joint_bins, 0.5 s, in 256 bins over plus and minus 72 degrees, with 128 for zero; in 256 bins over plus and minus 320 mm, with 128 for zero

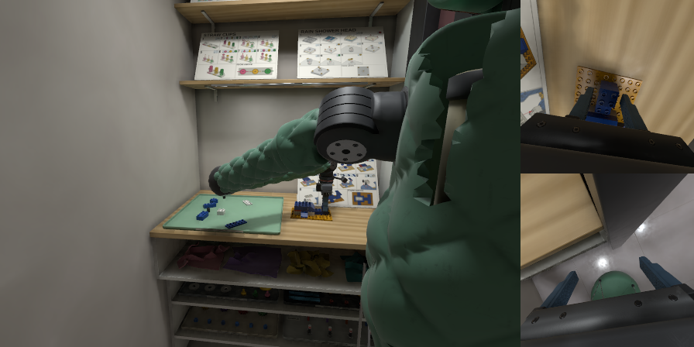R joints 60 39 -99 144 -146 98 -76, 423 -61 24, 34 0 -94, 0 -100 0, 110. L joints 47 55 -57 111 67 -94 -33, 699 325 45, 0 0 -100, -99 -16 0, 48. Torso joints 759. Base. Camera -505 241 472, 92 31 -22, 32 -95 0

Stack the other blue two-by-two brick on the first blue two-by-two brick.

128 128 128 128 128 128 128 255 130 133 132 130 134 125 122 112 128 128 128 128
